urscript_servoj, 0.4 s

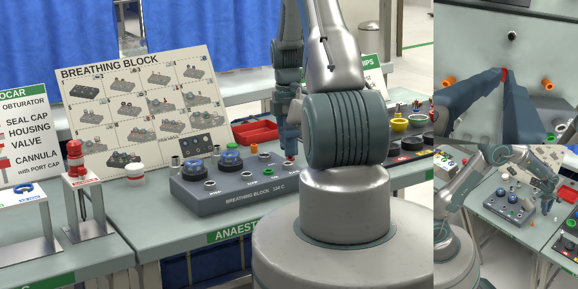R joints 17 45 95 0 40 -103, 595 -171 36, 0 0 -100, -100 6 0, 9. Torso joints 161. Base. Camera -941 559 673, 89 -31 -34, -35 -93 -6
servoj([0.2953, 0.7834, 1.6538, 0.0020, 0.7030, -1.8032])
rq_move(231)
set_torso([0.161])
set_base([0.000, 0.000, 0.0000])

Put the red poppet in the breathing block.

servoj([0.2546, 0.6557, 1.7324, -0.0013, 0.7637, -1.7596])
rq_move(233)
set_base([0.000, 0.000, -0.0003])
